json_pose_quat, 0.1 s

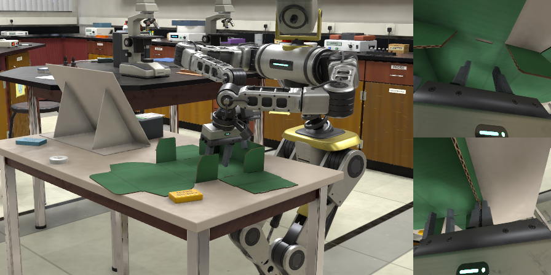R 358 136 62, 2 35 -94, -100 2 -1, 3. L 490 170 31, -1 -27 -96, 100 -2 0, 50. Base. Camera 1382 1453 454, -54 -81 -22, -83 55 1
{"right": {"position": [0.358, 0.136, 0.062], "rotation": [0.129, -0.690, 0.702, 0.120], "gripper": 0.003}, "left": {"position": [0.490, 0.170, 0.031], "rotation": [0.095, 0.707, 0.694, -0.098], "gripper": 0.050}, "base": [0.000, 0.000, 0.000]}

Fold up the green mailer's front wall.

{"right": {"position": [0.357, 0.135, 0.055], "rotation": [0.125, -0.691, 0.702, 0.120], "gripper": 0.000}, "left": {"position": [0.508, 0.186, 0.072], "rotation": [0.060, 0.711, 0.698, -0.061], "gripper": 0.064}}
